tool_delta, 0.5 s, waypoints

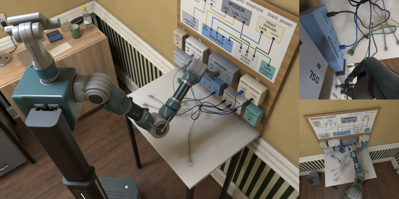R 169 993 1085, 19 13 97, -29 95 -7, 0, tips 12 37 125, 16 56 126, 7 45 63, -10 43 56, -22 42 51. Base. Camera 1248, -6 76 65, 100 8 0

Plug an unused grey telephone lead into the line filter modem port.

R503499505499499500500t504512497i502487495m500499501r500500500l501499500 B500500500
